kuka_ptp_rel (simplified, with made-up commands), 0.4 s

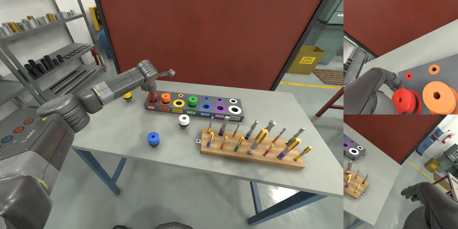R joints -39 87 91 102 92 -102 10, 328 -508 354, 0 0 -100, 100 0 0, 96, tips 15 -12 123, 21 106 124, 4 106 125, -13 107 122, -28 104 102. L joints 78 33 -73 69 42 -76 63, 665 270 71, 0 1 -100, -90 -44 -1, 41, tips 15 -17 124, 24 -74 125, 6 -73 126, -11 -43 56, -22 -42 51. Torso joints 289. Base. Head 14 42. Camera 95 18 533, 69 18 -70, 24 -97 -1

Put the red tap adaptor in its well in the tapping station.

R: PTP_REL {A1 -0.03, A2 0.05, A3 -0.03, A4 -0.04, A5 -0.01, A6 0.03, A7 0.01}
L: PTP_REL {A1 0.88, A2 0.15, A3 0.45, A4 0.27, A5 0.53, A6 -1.03, A7 -0.63}
L: GRIP(45.9)
L: SET_thumb({thumb_x -0.2, thumb_y 6.1, thumb_z 0.3})
L: SET_index({index_x 0.2, index_y -4.3, index_z 0.1})
L: SET_middle({middle_x 0.2, middle_y -5.0, middle_z 0.4})
